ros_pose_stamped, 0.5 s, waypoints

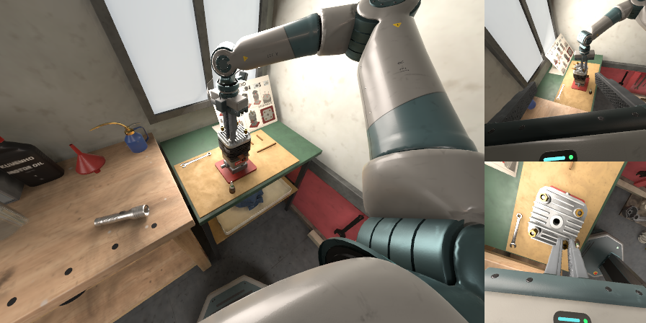R 601 -201 253, 0 0 -100, -92 -39 0, 12. L 487 203 650, 47 -71 -52, -84 -55 -1, 128. Base. Head -24 47. Camera 128 -32 643, 62 -28 -73, -41 -91 0
right_pose: {position: {x: 0.6012, y: -0.2005, z: 0.2529}, orientation: {x: 0.833, y: -0.553, z: 0.001, w: 0.001}}
right_gripper: {position: 0.0120}
left_pose: {position: {x: 0.4872, y: 0.2033, z: 0.6501}, orientation: {x: 0.768, y: -0.416, z: 0.430, w: 0.229}}
left_gripper: {position: 0.1280}
base: {forward: 0.0000, left: 0.0000, turn_left: 0.000}
head: {pan: -0.427, tilt: 0.817}

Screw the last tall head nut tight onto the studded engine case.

right_pose: {position: {x: 0.6011, y: -0.2003, z: 0.2530}, orientation: {x: 0.618, y: -0.786, z: 0.002, w: 0.001}}
right_gripper: {position: 0.0270}
left_pose: {position: {x: 0.4874, y: 0.2033, z: 0.6500}, orientation: {x: 0.767, y: -0.417, z: 0.431, w: 0.229}}
base: {forward: 0.0001, left: 0.0000, turn_left: 0.000}
